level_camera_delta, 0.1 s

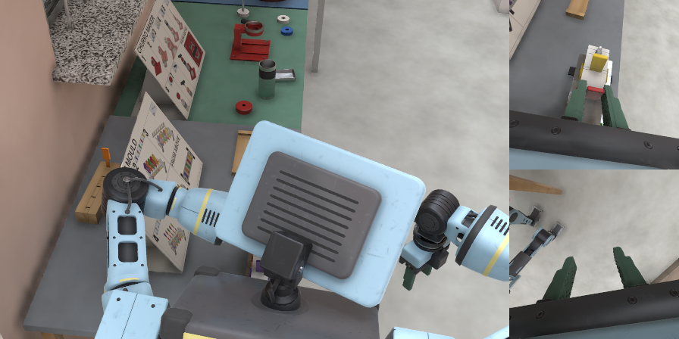R 383 1123 872, 1 100 0, 76 -1 65, 54. L 52 1181 1088, 6 65 76, 100 0 -8, 22. Base. Camera 1316, 1 68 73, 100 -2 0

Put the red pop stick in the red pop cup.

R500500500 L500500499500500500510 B500500500
